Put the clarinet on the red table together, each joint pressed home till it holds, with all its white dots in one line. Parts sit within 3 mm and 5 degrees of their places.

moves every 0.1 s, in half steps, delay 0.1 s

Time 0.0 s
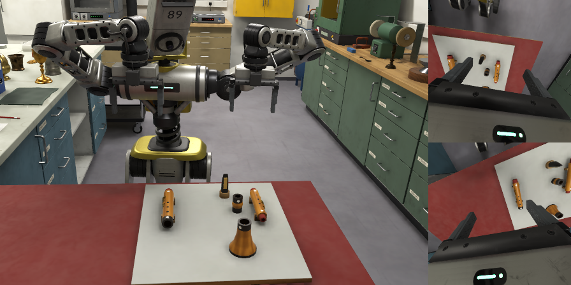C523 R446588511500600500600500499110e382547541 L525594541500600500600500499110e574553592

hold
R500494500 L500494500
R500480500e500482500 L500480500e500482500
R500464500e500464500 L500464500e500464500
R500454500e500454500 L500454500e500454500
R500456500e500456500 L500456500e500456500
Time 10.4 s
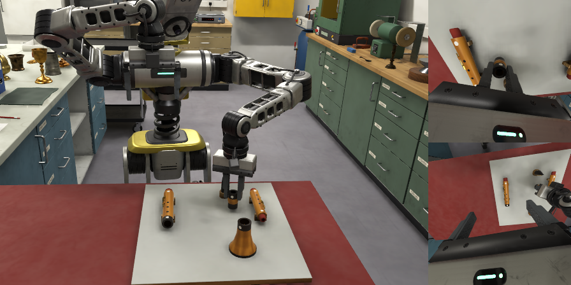C523 R455576505500600500598500520110e388537527 L511645501501600500407501538027e559578554

R469500482 L473500513500588500500
R485500493 L474500514500590500500e493496493
R497500498 L474500514502588501500e493496493
L474500514502588501500e490496494
L473500513500588500500e493500493
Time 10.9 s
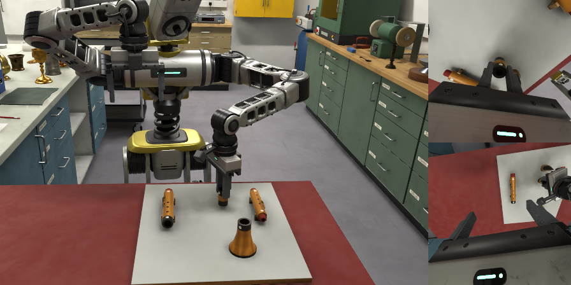C523 R448576501500600500598500520110e383538528 L504645505500600500463500593027e557577552

L473498513499588502500e490496494
L474500514500588500500
L475500513500588500500
L473500513500588500500
L473500513502588501500
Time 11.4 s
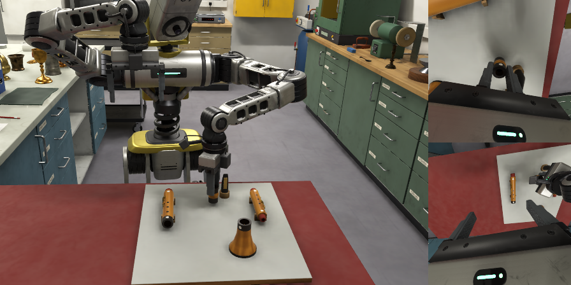C523 R448576501500600500598500520110e383538528 L497645509500600500543500590027e554577550

L475500513500588500500
L478502512500580500500
L479506510500568500500
L486508508500548500500
L490510505500532500500
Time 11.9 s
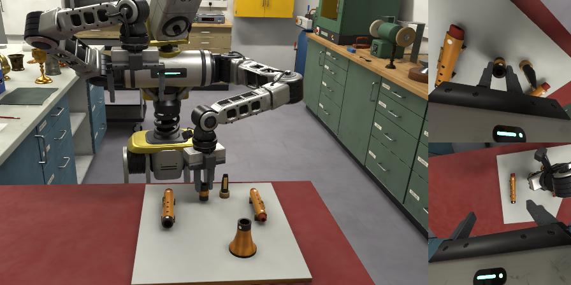C523 R448576501500600500598500520110e383538528 L491645512500600500593500537027e551578548

L495508504
L499506502500504500527
L500504500
hold
hold
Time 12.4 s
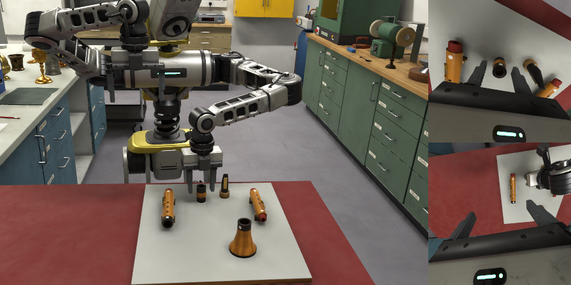C523 R448576501500600500598500520110e383538528 L489647513500600500597500523054e551579548

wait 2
L501498498
L501490498
L501480498
L502472497502492501500
L504466490503480502500
